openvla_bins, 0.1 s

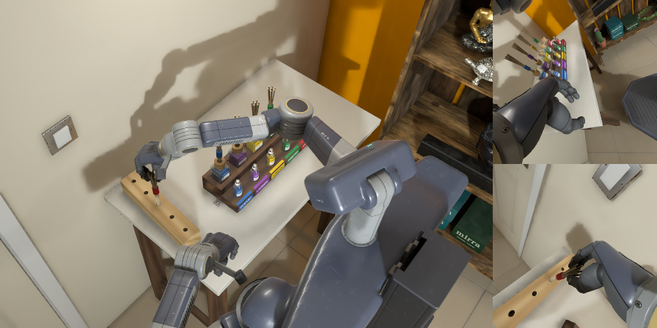R -259 35 1443, -2 59 80, -94 -29 19, 12, tips 15 33 124, 23 59 125, 6 60 125, -10 40 58, -21 40 53. L -56 258 1356, -2 59 81, -43 73 -54, 40, tips 15 -19 124, 24 -74 126, 6 -74 125, -10 -40 66, -21 -39 59. Base. Camera 1382, 1 -60 -80

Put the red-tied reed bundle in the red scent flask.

128 120 118 128 128 128 0 128 128 128 128 128 128 128 128 128 128 128 128 128 128 128 128 128 128 128 128 128 105 128 128 128 128 128 128 128 128 128 128 128 128 128 128 128 128 128 128
